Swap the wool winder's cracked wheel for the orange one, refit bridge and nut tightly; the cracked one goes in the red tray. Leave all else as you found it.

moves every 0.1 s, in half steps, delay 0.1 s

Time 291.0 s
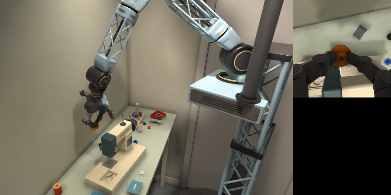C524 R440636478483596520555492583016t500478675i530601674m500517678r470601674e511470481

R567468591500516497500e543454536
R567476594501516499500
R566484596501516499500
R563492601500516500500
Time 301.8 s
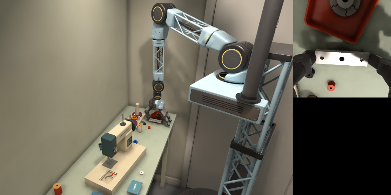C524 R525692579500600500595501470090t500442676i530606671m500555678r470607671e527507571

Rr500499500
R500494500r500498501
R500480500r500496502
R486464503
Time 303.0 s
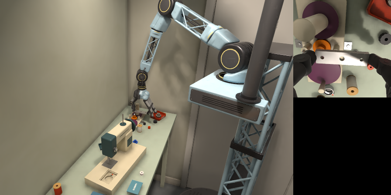C524 R495677584500600500595500470090t500442676i530603673m500555678r470595676e536498574

R446514509
R475516503
R492510500
hold
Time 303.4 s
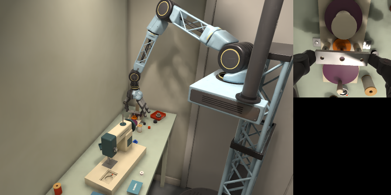C524 R485679585500600500595500470090t500442676i530603673m500556678r470595676e534504575

hold
hold
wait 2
R503498500
hold
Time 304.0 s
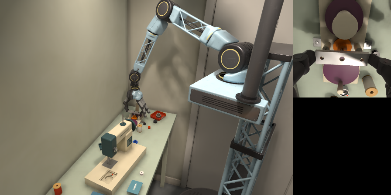C524 R485679585500600500595500470090t500442676i530603673m500556678r470595676e533504575

R501498501
R500498500
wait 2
R500506500
R500514500
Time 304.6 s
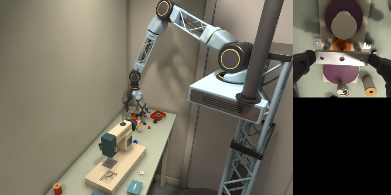C524 R485678585500600500595501470090t500442676i530603673m500556678r470595676e533504575

R500518500
R500518500500498500500
R500518500
R500520500
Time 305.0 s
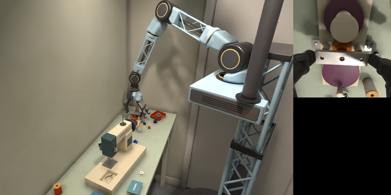C524 R485681585500600500595500470090t500442676i530603673m500556678r470595676e533506575

R500518500
R500514500t500510500i500504498m500485499
R500508500t500503500i500501499m500495500
Rt500499500i500499500m500501500
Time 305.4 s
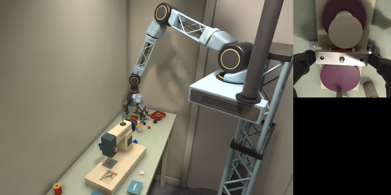C524 R485685585500600500596500471091t500442676i530603673m500556678r470595676e532509576

Ri500499501
Rt500499500i500496502m500501500
hold
Rt500496500i500503498m500504500r500504498
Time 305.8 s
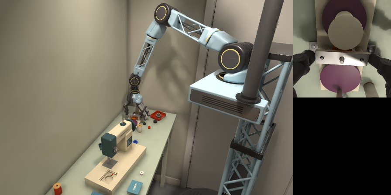C524 R485686585500600500596500470094t500440676i530603673m500557678r470595676e531510576

Rt500487501i500512493m500510500r500512494
Rt500482500i500516489m500514500r500520489
Rt500486500i500513491m500510500r500520488
Ri500511492r500516489
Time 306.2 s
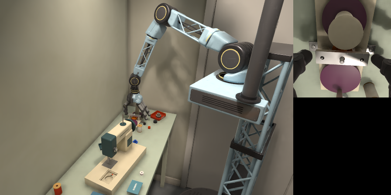C524 R485686585500600500596500470113t500430677i530610669m500567678r470606671e531510576

Rt500498499i500509492r500510492
Rt500501499i500506495r500506495
Rt500502499
Rr500502498
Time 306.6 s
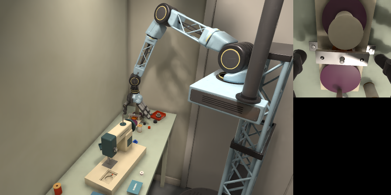C524 R485686585500600500596500470124t500424676i530620661m500571678r470623659e531510576

Rt500502500i500504497
Rt500502500r500502498
R500496500r500503497
R500490500
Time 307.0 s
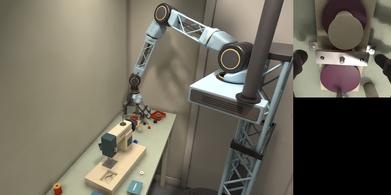C524 R485686585500600500596500470123t500425676i530624658m500571678r470622659e531510576

R500484500
R501478499t500503500m500497500r500503498
R503474500t500506500m500493500
R506472500t500509500m500490500
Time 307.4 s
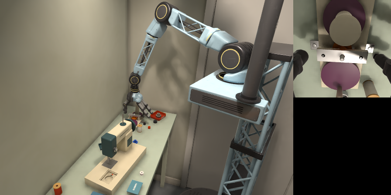C524 R485683585500600500596500470121t500427676i530625657m500571678r470623659e532507576

R510474498t500510500m500489500
R514476497t500508500m500489500
R520480497t500507500m500489500
R525486497t500506500m500489500
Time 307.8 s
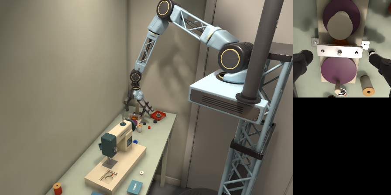C524 R487677585500600500596501470097t500437676i530625657m500557678r470624657e535501575

R528492497t500507500m500489500
R532496495t500508500m500488500
R538500495t500509500m500488500
R542502494t500509500m500488500
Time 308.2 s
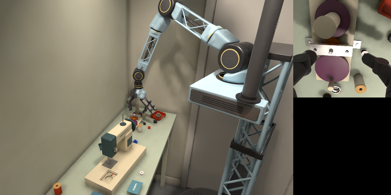C524 R492676584500600500595501470079t500443676i530625657m500545678r470625657e537499575

R545506494t500510500m500488500
R545508494t500510500m500495500e496492493
R547512493t500511500m500495500
R547512495500502500500t500512500
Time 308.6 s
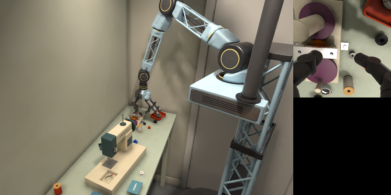C524 R502677583499600500596501470053t500455676i530625657m500532678r470625657e537497574

R547516493t500508500m500499500
R545516494t500503499i500498502m500494498r500499501
R547516493t500501500i500500501m500499500r500501500
R545516494t500504500
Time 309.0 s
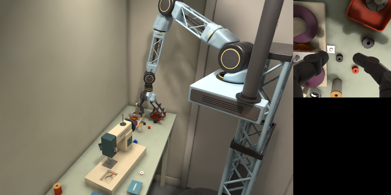C524 R512680581499600500595501470041t500464676i530624657m500528677r470624657e536497573

R545516494t500503500m500498500r500499501
R540516494t500507498i500496503m500490497r500496504
R537514494t500502500i500501499m500502500r500500499
R532512495i500503497r500502498
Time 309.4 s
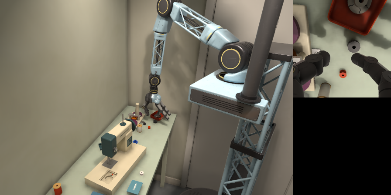C524 R520683580499600500595501470032t500468675i530621661m500523676r470622659e533499572

R524510496t500500501i500505496
R517506497i500505496
R511504497i500503497
Ri500501499
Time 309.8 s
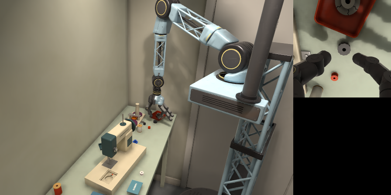C524 R524685580499600500595501470038t500468676i530624658m500529678r470625657e532500571

R503502500i500501499
hold
R500500500
hold
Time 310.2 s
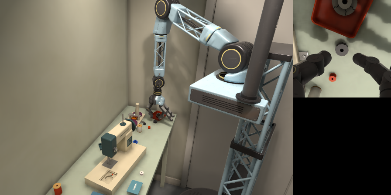C524 R525685580499600500595501470038t500468676i530623659m500530678r470625657e531500571

R500500500
R499510499
R499524499
R499536499
R499540499t500502500m500499500
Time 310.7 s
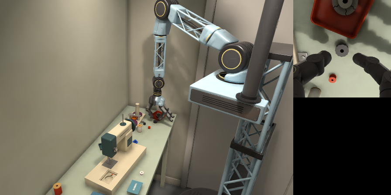C524 R525687579500600500595500470038t500468676i530623659m500530678r470625657e530502571

R501534499t500505500m500495500
R500524500t500508500m500492500
R500512500t500505500m500490500
Rt500505500m500496500
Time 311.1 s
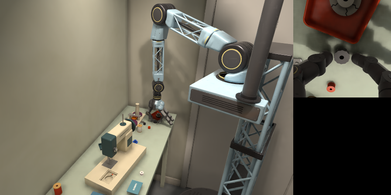C524 R525694579500600500595500470030t500472676i530623659m500526678r470625657e526509571

Rt500502499i500501499m500497499
Rt500507497i500499501m500490496r500495504
Rt500512496i500495504m500482493r500493506
R500492500t500513495i500492507m500480492r500493506
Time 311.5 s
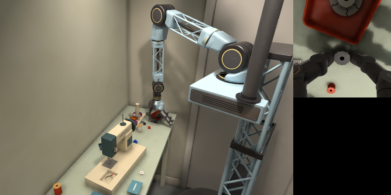C524 R525694579500600500595500470025t500475676i530622659m500523678r470624657e526509571

R497478500t500513496i500491507r500492506
R479462504500494500500i500492506r500492506
R452452506500482500500i500492506r500492506
R428450511501472499500i500493505r500492505
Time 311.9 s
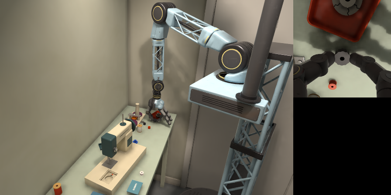C524 R523691579499600500596501471023t500476675i530613667m500522677r470614665e528505571

R411452513500464500500r500492505e548472528
R403454514500460500500i500499500r500492505e553484535
R404456515500458500500r500492505e548496536
R405462514500460500500e538506532
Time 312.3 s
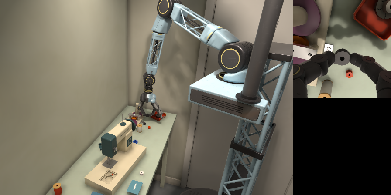C524 R507681582500600501600500494023t500476675i530606671m500522677r470605671e537499575

R407470512499464501500e524518527
R422486511499472501500
R448502508500484500500
R473512504
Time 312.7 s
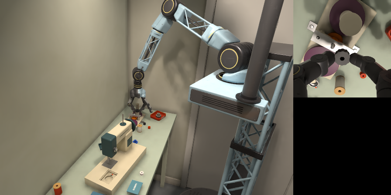C524 R489675584500600500598500519023t500476675i530602674m500522677r470599675e542502580

R489510500
R497502500500500503500
hold
hold
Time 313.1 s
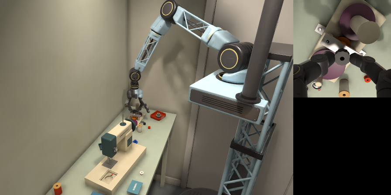C524 R485677585500600500598500521023t500476675i530602674m500522677r470599675e541505581

R500506500
R499510501
R500514500
R500514500
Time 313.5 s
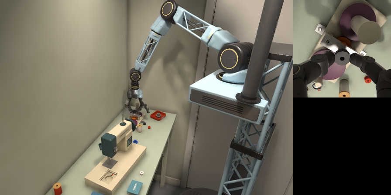C524 R485678585499600500598500522023t500476675i530602674m500522677r470599675e540506581

R500516500
R500512500
R500508500
hold
